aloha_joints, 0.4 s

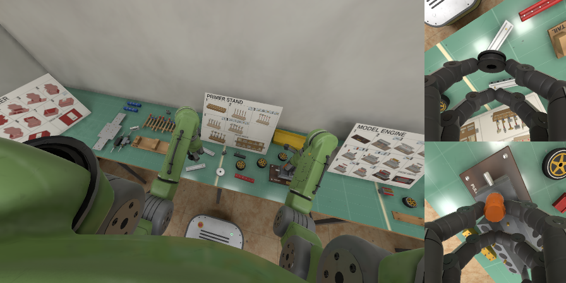R joints 13 3 21 88 120 148 134, 474 -286 127, -1 0 -100, 90 -44 -1, 15, tips 18 -16 146, 18 15 146, -18 5 142, -18 -5 142. L joints -2 -39 76 75 58 -146 -60, 401 190 191, 0 1 -100, 51 86 1, 26, tips 18 17 146, 18 -25 147, -18 -6 144, -18 7 144. Torso joints 820. Base. Camera 99 18 852, 50 13 -85, 26 -97 0
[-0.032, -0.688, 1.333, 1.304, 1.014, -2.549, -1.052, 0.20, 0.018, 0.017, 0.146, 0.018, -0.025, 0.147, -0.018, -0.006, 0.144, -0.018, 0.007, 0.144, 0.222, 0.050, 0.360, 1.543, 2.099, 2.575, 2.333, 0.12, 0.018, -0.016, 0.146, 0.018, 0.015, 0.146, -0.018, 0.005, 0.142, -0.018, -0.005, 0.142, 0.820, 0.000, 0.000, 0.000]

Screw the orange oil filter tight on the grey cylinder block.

[-0.032, -0.688, 1.334, 1.304, 1.014, -2.549, -1.051, 0.09, 0.018, 0.007, 0.143, 0.018, -0.011, 0.142, -0.018, 0.000, 0.141, -0.018, 0.001, 0.141, 0.221, 0.054, 0.334, 1.573, 2.087, 2.593, 2.520, 0.00, 0.018, 0.007, 0.135, 0.019, -0.018, 0.128, -0.018, -0.015, 0.131, -0.018, 0.015, 0.131, 0.820, 0.000, 0.000, 0.000]
